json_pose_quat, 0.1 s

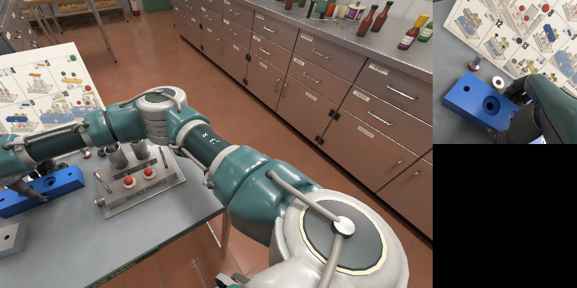R 621 71 886, -2 2 -100, 96 -27 -2, 52, tips 15 12 125, 21 79 125, 4 80 125, -12 78 122, -27 79 109. Base. Head -47 49. Camera 108 -59 1348, 45 -48 -75, -73 -69 0
{"arm": {"position": [0.621, 0.071, 0.886], "rotation": [0.011, -0.798, -0.603, 0.001], "gripper": 0.052, "thumb": [0.015, 0.012, 0.125], "index": [0.021, 0.079, 0.125], "middle": [0.004, 0.080, 0.125], "ring": [-0.012, 0.078, 0.122], "little": [-0.027, 0.079, 0.109]}, "base": [0.000, 0.000, 0.000], "head": [-0.815, 0.847]}

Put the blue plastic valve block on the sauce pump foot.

{"arm": {"position": [0.621, 0.071, 0.887], "gripper": 0.036, "thumb": [0.018, 0.051, 0.114], "index": [0.021, 0.059, 0.121], "middle": [0.004, 0.072, 0.123], "ring": [-0.012, 0.074, 0.121]}}
